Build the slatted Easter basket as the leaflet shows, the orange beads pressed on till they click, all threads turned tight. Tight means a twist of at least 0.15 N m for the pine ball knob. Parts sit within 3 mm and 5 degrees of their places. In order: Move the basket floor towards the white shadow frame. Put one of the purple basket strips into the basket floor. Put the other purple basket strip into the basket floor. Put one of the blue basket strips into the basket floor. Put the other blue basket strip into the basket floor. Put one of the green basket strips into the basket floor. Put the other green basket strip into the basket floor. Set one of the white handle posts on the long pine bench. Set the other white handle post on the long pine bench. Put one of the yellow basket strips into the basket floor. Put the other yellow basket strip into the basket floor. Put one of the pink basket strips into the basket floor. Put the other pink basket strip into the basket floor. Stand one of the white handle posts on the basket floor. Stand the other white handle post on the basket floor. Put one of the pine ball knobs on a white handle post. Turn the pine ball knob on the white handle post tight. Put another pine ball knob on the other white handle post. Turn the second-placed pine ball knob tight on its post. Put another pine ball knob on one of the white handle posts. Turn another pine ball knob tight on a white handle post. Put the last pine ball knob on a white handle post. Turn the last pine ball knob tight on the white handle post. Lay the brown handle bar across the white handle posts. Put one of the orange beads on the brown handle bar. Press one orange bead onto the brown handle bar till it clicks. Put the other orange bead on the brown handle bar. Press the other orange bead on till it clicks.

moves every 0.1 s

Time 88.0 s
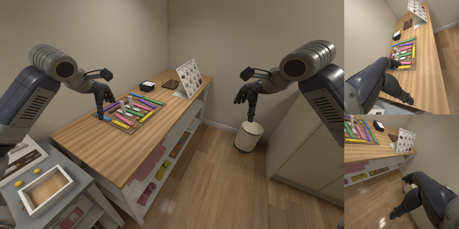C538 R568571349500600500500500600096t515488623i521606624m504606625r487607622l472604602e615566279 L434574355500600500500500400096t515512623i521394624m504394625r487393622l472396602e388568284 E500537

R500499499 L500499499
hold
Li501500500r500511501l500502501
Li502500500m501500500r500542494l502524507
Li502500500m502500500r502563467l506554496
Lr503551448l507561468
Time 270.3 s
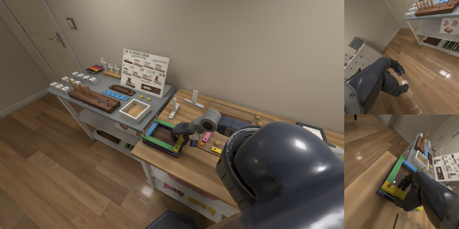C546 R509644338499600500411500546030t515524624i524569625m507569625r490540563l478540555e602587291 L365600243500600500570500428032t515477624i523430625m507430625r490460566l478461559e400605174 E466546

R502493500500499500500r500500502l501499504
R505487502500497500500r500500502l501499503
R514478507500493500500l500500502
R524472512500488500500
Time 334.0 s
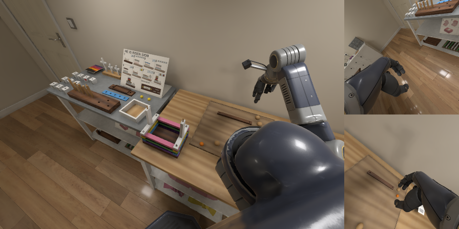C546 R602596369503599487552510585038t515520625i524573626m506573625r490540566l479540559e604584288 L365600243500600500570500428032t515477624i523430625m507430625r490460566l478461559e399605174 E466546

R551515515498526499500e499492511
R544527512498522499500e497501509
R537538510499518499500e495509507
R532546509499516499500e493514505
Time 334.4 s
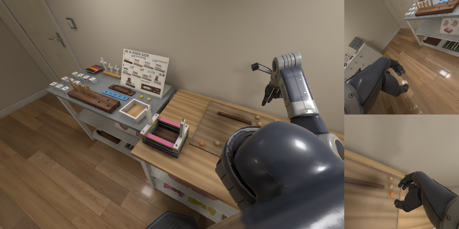C546 R620609374498599484576512564038t515520625i524573626m506573625r490540566l479540559e603584292 L365600243500600500570500428032t515477624i523430625m507430625r490460566l478461559e399605174 E466546

R528551508499515499500e491515507
R527553508499514499500e490514509
R527553508500513500500e489513512
R526552507500513500500e489510515
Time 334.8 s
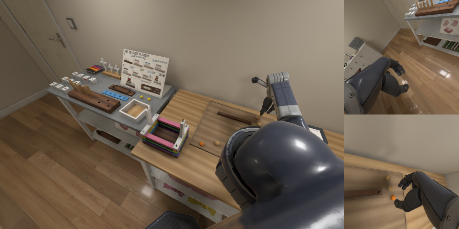C546 R632632377493598483588514546038t515520625i524573626m506573625r490540566l479540559e599590296 L365600243500600500570500428032t515477624i523430625m507430625r490460566l478461559e399605174 E466546

R523548506499512499500e488506517
R517539504499509499500e489504516
R510529503500505499500e491503511
R504517501
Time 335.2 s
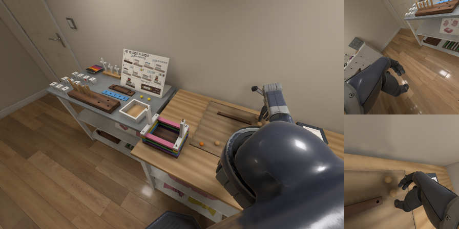C547 R639647379491598482592515535038t515520625i524573626m506573625r490540566l479540559e594591303 L365600243500600500570500428032t515477624i523430625m507430625r490460566l478461559e399605173 E466546

R501508499
R500503499
hold
hold
hold
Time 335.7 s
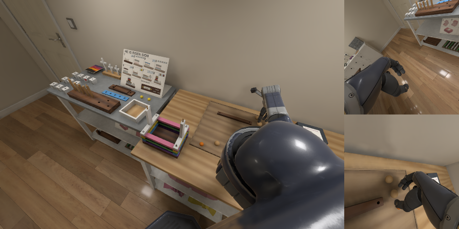C547 R639649379492598483593514535038t515520625i524573626m506573625r490540566l479540559e594592304 L365600243500600500570500428032t515477624i523430625m507430625r490460566l478461559e400605173 E466546

hold
R499503499
R499508499500501500500
R498511499
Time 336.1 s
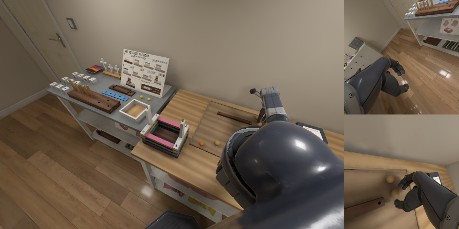C546 R639651380492598483593514535038t515520625i524573626m506573625r490540566l479540559e593592304 L365600243500600500570500428032t515477624i523430625m507430625r490460566l478461559e400605174 E466546

R498512500
R499511499
R500508499
R500505499
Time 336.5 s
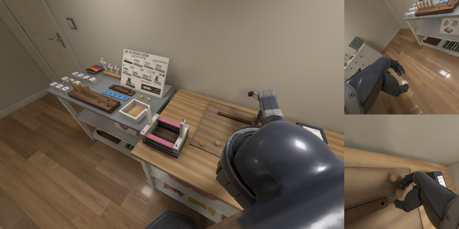C547 R638656380492598482593514535038t515520625i524573626m506573625r490540566l479540559e592594305 L365600243500600500570500428032t515477624i523430625m507430625r490460566l478461559e400605173 E466546

R500503499
hold
R500500499
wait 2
Rt500505500i500494500m500495500
hold
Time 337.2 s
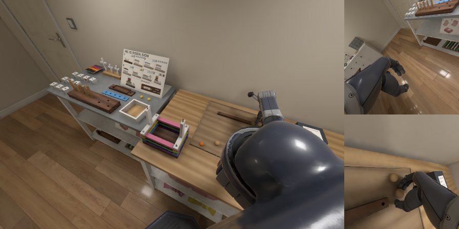C546 R639656380492598483593514535036t515521625i524572626m506572625r490540566l479540559e592594305 L365600243500600500570500428032t515477624i523430625m507430625r490460566l478461559e400605173 E466546

Rt500505500i500494500m500495500
Rt500505500i500494500m500495500
Rt500505500i500494500m500495500
Rt500500499i500494500m500494500
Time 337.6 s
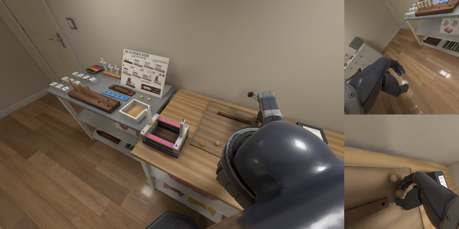C547 R638656380492598483593514535025t515526625i524565626m506566626r490540566l479540559e591594305 L365600243500600500570500428032t515477624i523430625m507430625r490460566l478461559e400605173 E466546

Rt501505499i499497499m500498499
Rt501513497i499495498m500497498r500500497l500500498
Rt502520495i498494498m500495497
Ri499492497m500493497r500500497l501500497
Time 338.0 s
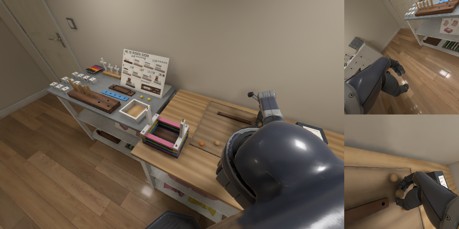C547 R638657380492598483593514535022t515527624i524564626m506565625r490540564l479540557e591594305 L365600243500600500570500428032t515477624i523430625m507430625r490460566l478461559e400605173 E466546

R499496499t502518495i498490497m500491497r500500497
R498491499l501501498
R492482499501496500500r500500497l500500498
R482472498500491500500m500492497r500500497l500500498
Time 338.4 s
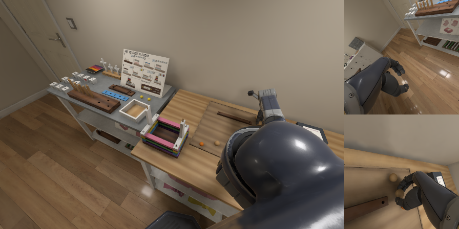C547 R637653380492598483592514537022t515528624i524564626m506565625r490540561l479540555e593594303 L365600243500600500570500428032t515477624i523430625m507430625r490460566l478461559e400605173 E466546

R470465498500486500500e510501482
R460462498500482500500r500501497l500501498e510500482
R454461498500480501500
R453461498500479501500
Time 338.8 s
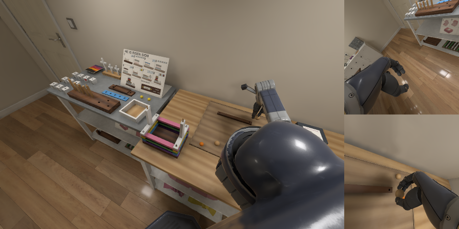C546 R621637379497598482580513559022t515528624i524564626m506565625r490541558l478541552e596595295 L365600243500600500570500428032t515477624i523430625m507430625r490460566l478461559e399605174 E466546

R451465499500478501500r500501499l500501499
R449472498499476501500e503497497
R445481498499475501500e501499499
R442489498500474501500r500501499l500500499e499502500
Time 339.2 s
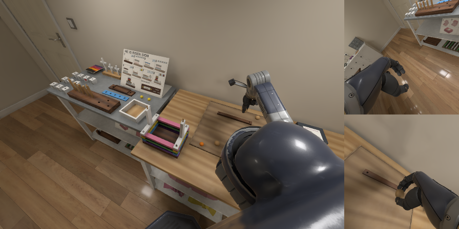C546 R599624379503598482555513583022t515528624i524564626m506565625r490541557l478542551e598595293 L365600243500600500570500428032t515477624i523430625m507430625r490460566l478461559e399605174 E466546

R439495498500472501500
R439496498500472501500
R439497498499472501500
R439498498499472501500e494500512
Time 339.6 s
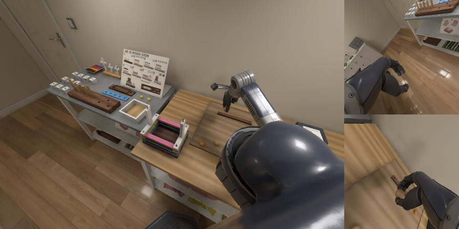C546 R575623379509598484521514597022t515528624i524564626m506565625r490542556l478542551e595597295 L365600243500600500570500428032t515477624i523430625m507430625r490460566l478461559e400605174 E466546

R439499498500472501500e494498514
R440499498500473501500e491499518
R440500497500473501500e489500520
R440501497500472501500e486499522
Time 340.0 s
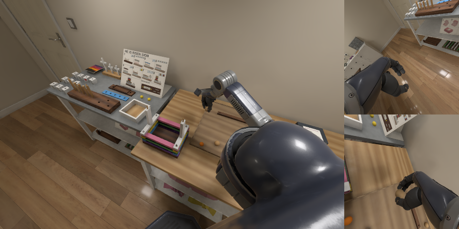C546 R545622378515598489474514595022t515528624i524564626m506565625r490542556l478542551e592596303 L365600243500600500570500428032t515477624i523430625m507430625r490460566l478461559e400605173 E466546

R440502497500472501500e484498524
R440502498500473501500e482497525
R440502498500473501500e479496527
R441501497500473501500e475495528
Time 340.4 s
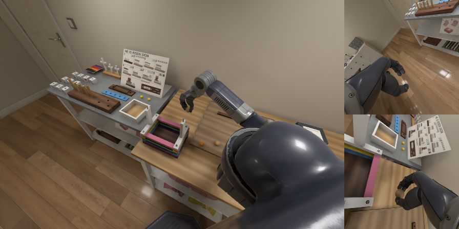C546 R518624378518598496437515576022t515528624i524564626m506565625r490542556l478542551e584595314 L365600243500600500570500428032t515477624i523430625m507430625r490460566l478461559e400605173 E466546

R441501497500473501500e472494528
R441500498500473501500e469492528
R442500498500473501500e466492527
R444500498500474501500e463492525
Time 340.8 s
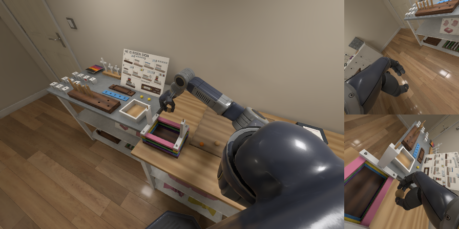C547 R492624377518598503411515543022t515528624i524564626m506565625r490542556l478542551e570591327 L365600243500600500570500428032t515477624i523430625m507430625r490460566l478461559e400605173 E466546

R454503497500478501500e467494519
R468505498500485501500
R482507498500491501500
R494507499
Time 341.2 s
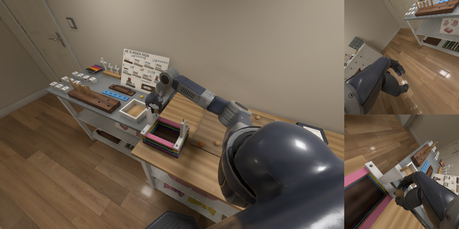C547 R477626377516598507403514520022t515528624i524564626m506565625r490542556l478542551e559590333 L365600243500600500570500428032t515477624i523430625m507430625r490460566l478461559e400605173 E466546

R500505499
hold
hold
hold
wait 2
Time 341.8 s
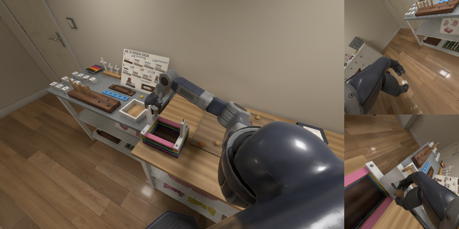C547 R476628377515599507403514519022t515528624i524564626m506565625r490542556l478542551e559590332 L365600243500600500570500428032t515477624i523430625m507430625r490460566l478461559e400605173 E466546

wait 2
R501501500
R502504501500500499500
R502507501
R501507501
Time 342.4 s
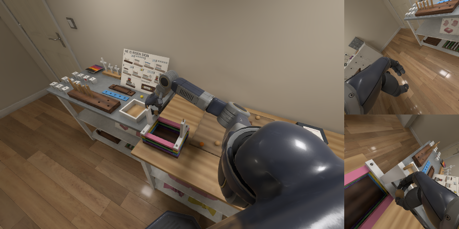C547 R477630377516598507403515519022t515528624i524564626m506565625r490542556l478542551e559591332 L365600243500600500570500428032t515477624i523430625m507430625r490460566l478461559e400605173 E466546

R501506500
R501504499
R501502499
hold
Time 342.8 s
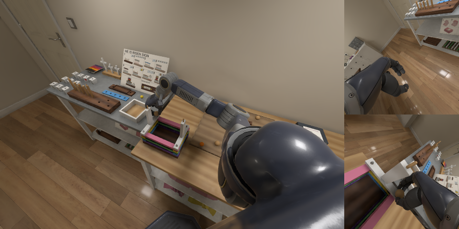C547 R476631377516598507403515519022t515528624i524564626m506565625r490542556l478542551e558592332 L365600243500600500570500428032t515477624i523430625m507430625r490460566l478461559e400605173 E466546

hold
Rt501509498i500495499m500496499
R501500499500499500500t500501500i500500501m500499500
Rt500498500i500502500m500502500
R502500499499497500500t500497500i499503500m500503500
R502499499497488500500t500497500i500503499m500503500
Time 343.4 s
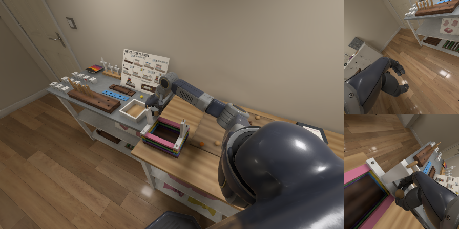C547 R477632377516598507403515517027t515525625i524566626m506567626r490542556l478542551e558592332 L365600243500600500570500428032t515477624i523430625m507430625r490460566l478461559e400605173 E466546

R501498499494479499500t500498500m500502500
R501499500492474499500
R501499501492474500500
R500499500495484501500i500501500r500499502l500499501
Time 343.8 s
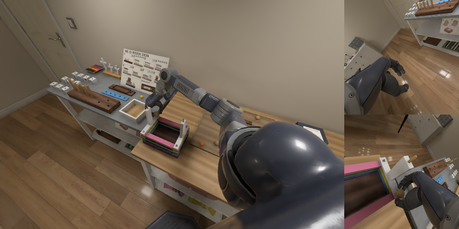C547 R477631377515599502403516480030t515524625i524568625m506569626r490542556l478542551e551588335 L365600243500600500570500428032t515477624i523430625m507430625r490460566l478461559e400605173 E466546

R500498499498495500500t500501500r500499504l500499503
Rl501497504
R501499499500500500500r500499506l501499506
Rl501500504
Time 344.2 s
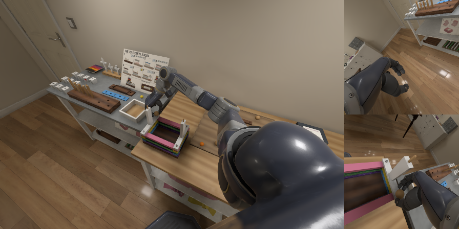C547 R477631377515599501404515476030t515524625i524569625m506569626r490541560l478539554e549588336 L365600243500600500570500428032t515477624i523430625m507430625r490460566l478461559e400605173 E466546

Rr500499504l501500503
Rl500500502
R501500499r500500502
R502500499l500500502
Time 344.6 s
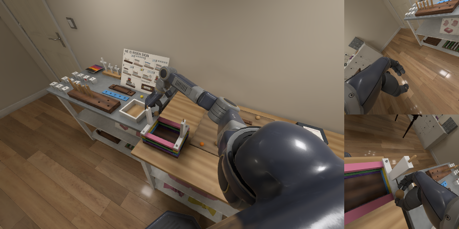C547 R477631377515599501404515475030t515525625i524569625m506569626r490540565l479539559e549588336 L365600243500600500570500428032t515477624i523430625m507430625r490460566l478461559e400605173 E466546

R502501500
hold
hold
hold
Re503491503
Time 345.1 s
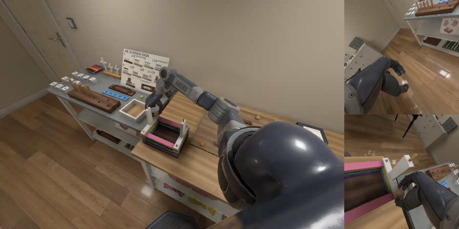C547 R477632377515599501404515475030t515525625i524569625m506569626r490540566l479539560e550588336 L365600243500600500570500428032t515477624i523430625m507430625r490460566l478461559e400605173 E466546

Re507481505
Re507477506
R501499499e506476506
Re505475505
